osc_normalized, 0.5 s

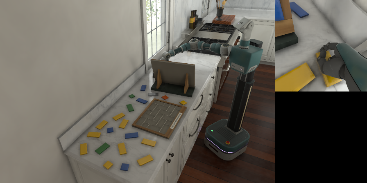R 567 -545 14, 4 26 -96, 92 -38 -6, 0, tips 33 78 94, 28 109 121, 5 41 64, -10 37 59, -22 38 55. Base. Camera 1672 1039 1110, -39 -74 -55, -86 50 -6

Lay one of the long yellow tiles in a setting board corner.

[-0.109, 0.182, 0.092, 0.000, 0.000, 0.000, 1.00, 0.000, 0.000, 0.000, 0.003, 0.007, -0.002, 0.000, 0.000, 0.000, 0.000, 0.000, 0.000, 0.000, 0.000, 0.000, 0.000, 0.000, 0.000]
